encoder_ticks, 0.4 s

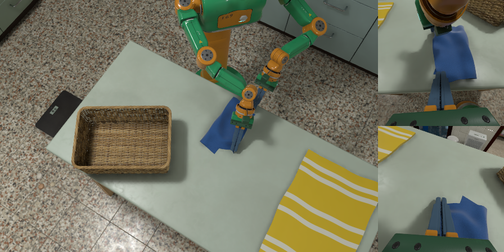R joints 77 -2 -91 41 -144 73 82, 579 -114 825, 60 -37 -71, -47 -88 6, 2. L joints 54 38 -70 112 -133 55 29, 432 6 823, 47 -52 -72, -69 -72 7, 1. Torso joints 718. Camera 1056 -363 2274, -39 6 -92, 23 97 -3
2924,2026,1015,2520,408,2880,2982,2,2662,2485,1256,3323,531,2675,2379,1,718

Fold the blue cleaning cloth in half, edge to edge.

2924,2027,1016,2520,408,2880,2982,4,2662,2485,1256,3324,530,2676,2380,5,719
